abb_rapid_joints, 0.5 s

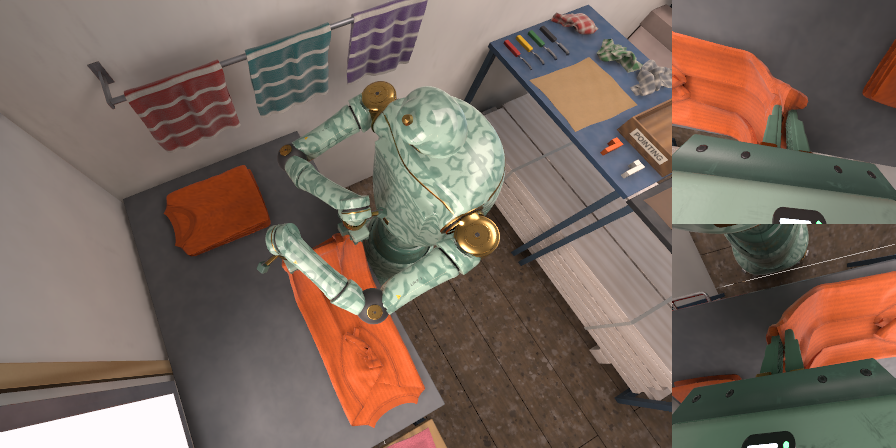R joints 81 5 -77 119 132 -137 -17, 302 27 977, 0 0 -100, 0 100 0, 5. L joints 80 9 -65 83 123 -141 -59, 505 20 977, -1 0 -100, 0 -100 0, 8. Torso joints 309. Base. Camera 522 326 1996, -18 -32 -93, -89 46 1
T_ROB_R: MoveAbsJ [81.3,5.1,-77.3,119.5,132.1,-137.2,-17.0], vmax, fine, tool0;
T_ROB_R: g_MoveTo 5.4;
T_ROB_L: MoveAbsJ [80.1,8.7,-64.7,83.3,122.9,-140.5,-58.8], vmax, fine, tool0;
T_ROB_L: g_MoveTo 8.4;
Set_torso [309.0];
Set_base [0.0,0.0,0.0];

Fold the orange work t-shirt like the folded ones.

T_ROB_R: MoveAbsJ [81.7,4.7,-77.7,119.1,132.4,-137.2,-16.9], vmax, fine, tool0;
T_ROB_R: g_MoveTo 3.6;
T_ROB_L: MoveAbsJ [80.0,8.9,-64.6,83.4,122.9,-140.5,-58.9], vmax, fine, tool0;
T_ROB_L: g_MoveTo 5.6;
Set_base [1.3,32.7,0.0];
